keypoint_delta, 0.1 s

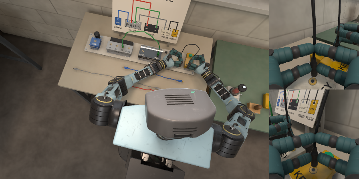R 375 1033 519, -56 0 83, 83 0 56, 0, tips 19 -5 109, 19 8 109, -19 12 108, -19 -11 108. L 313 1035 533, 88 0 47, 47 1 -88, 0, tips 19 6 109, 19 -7 109, -19 -11 109, -19 11 108. Base. Camera 1136, 0 96 27, 100 0 0

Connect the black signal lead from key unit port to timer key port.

R499500501499500501499500501t500504497i500494496m500495497r500505497 L499500501503501497498501505t500496497i500506496m500506496r500495496 B500500500
